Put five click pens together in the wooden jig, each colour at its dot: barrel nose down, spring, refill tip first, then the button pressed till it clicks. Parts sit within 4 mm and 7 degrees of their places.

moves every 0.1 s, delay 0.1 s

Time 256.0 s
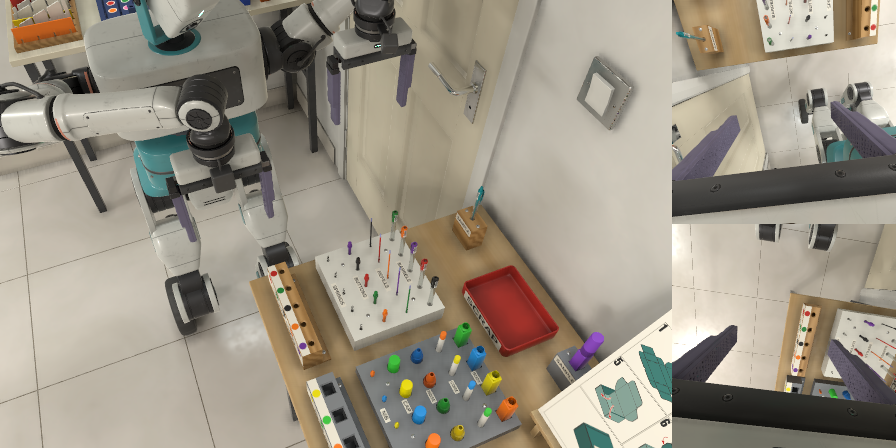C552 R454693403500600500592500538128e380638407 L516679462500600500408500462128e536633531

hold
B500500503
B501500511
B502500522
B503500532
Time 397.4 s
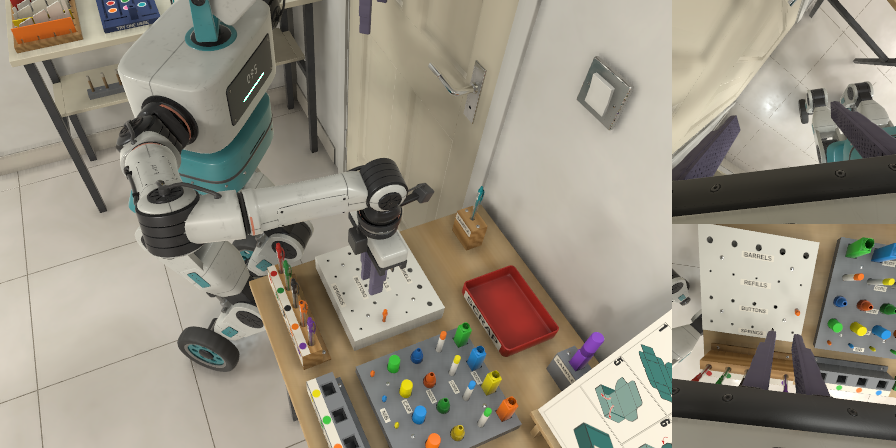C552 R518720388499600501538501407023e444652372 L522679546500600500468500405128e483633607

R515540494
R505537498
R501529500
R500521499e502505499
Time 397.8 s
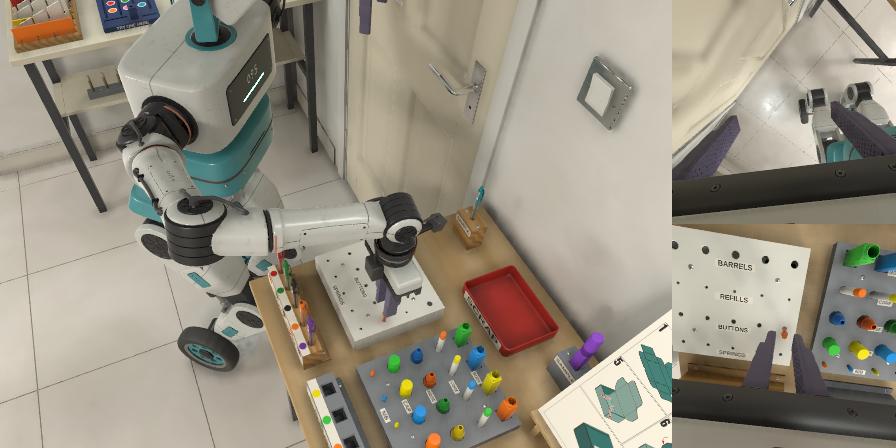C552 R524736386499600500538500407023e451658373 L522679546500600500468500405128e483633607

R500511500
hold
hold
hold
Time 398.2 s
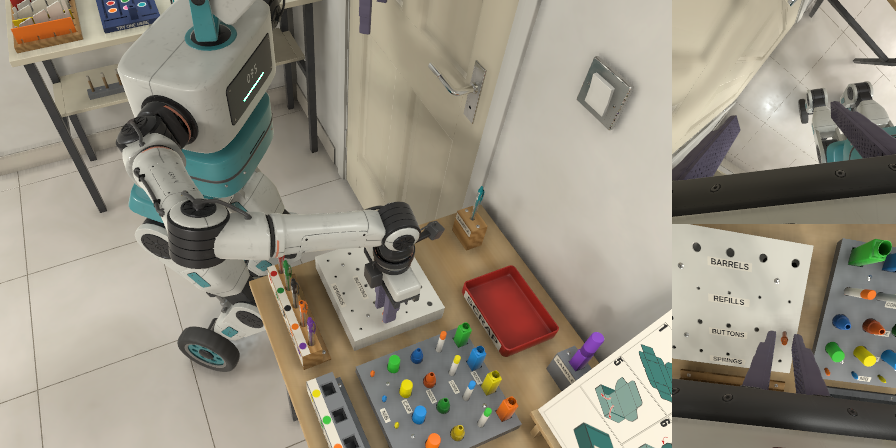C552 R524740386500600500538500407023e451660373 L522679546500600500468500405128e483633607

R500500499500500500477
hold
hold
hold
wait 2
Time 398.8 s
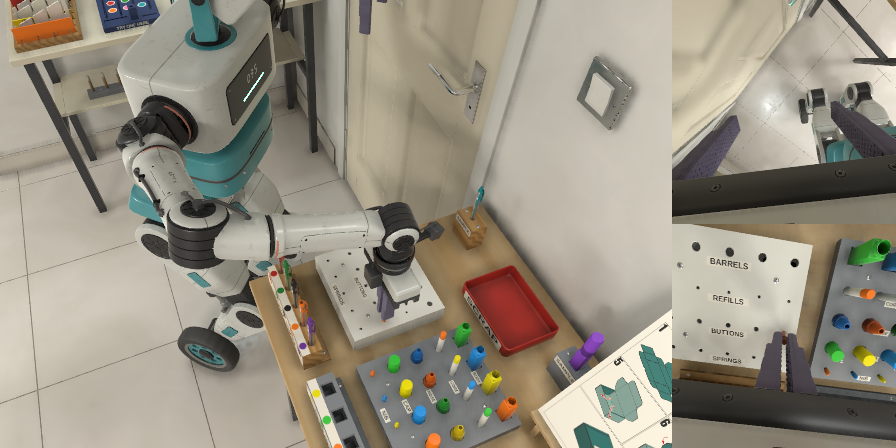C552 R524740386500600500538500407007e451660373 L522679546500600500468500405128e483633607

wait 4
R500490501
R500478501
R500465500
R500456500
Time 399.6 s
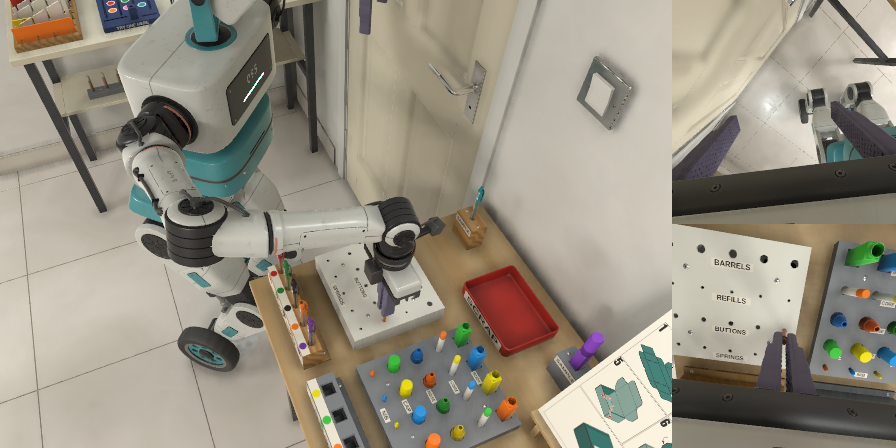C552 R524735386500600500538500407006e450658373 L522679546500600500468500405128e483633607

R498452500
R495451500
R486454498e488481502
R475461497
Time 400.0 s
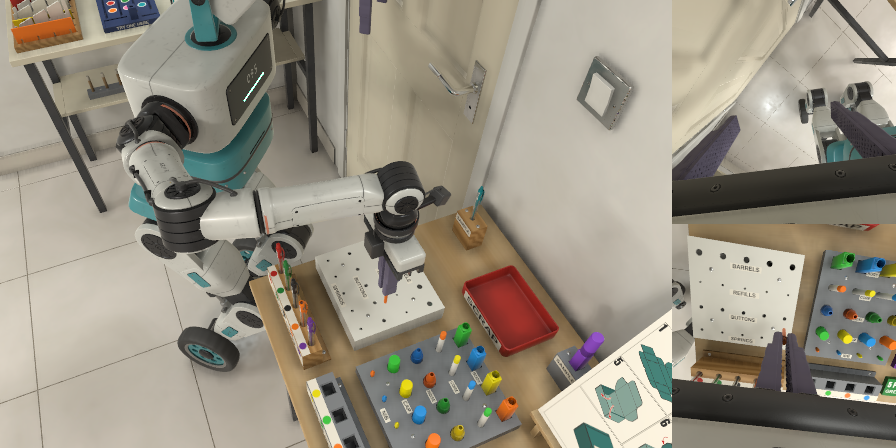C552 R523715386500600500538500407006e448651374 L522679546500600500468500405128e483633607

R462475496
R454488495
R450496495
R450500495
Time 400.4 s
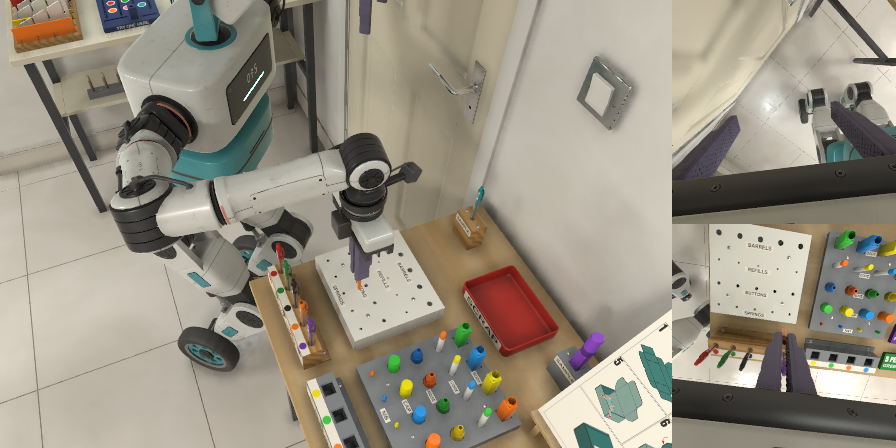C552 R507703384501600500538499407006e434648370 L522680546500600500468500405128e483633607

R454504495
R461507496e466515492
R474513497
R487517499
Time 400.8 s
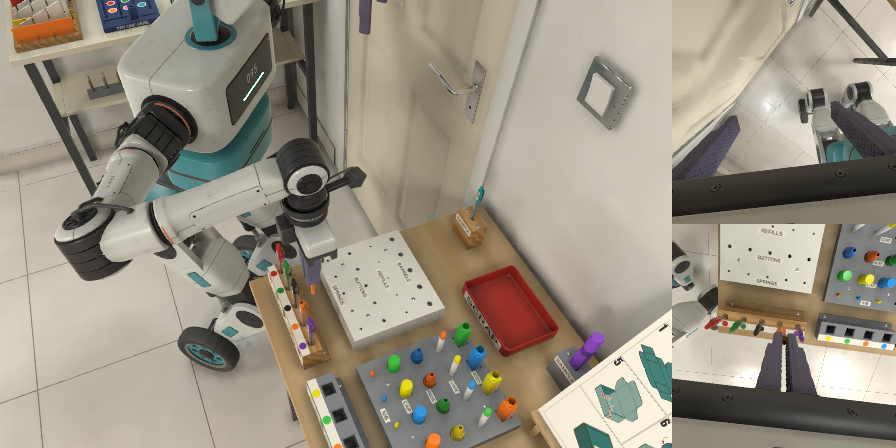C552 R488704382501600500538499407006e417655364 L522679546500600500468500405128e483633607

R495513499
hold
hold
hold
